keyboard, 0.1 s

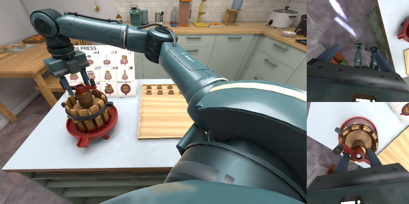R -275 278 399, 0 100 0, 63 0 78, 53. L -438 169 -9, 0 100 0, 65 0 76, 110. Base. Head -50 41. Camera 510, 0 66 75, 100 0 0

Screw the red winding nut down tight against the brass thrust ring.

R> r3
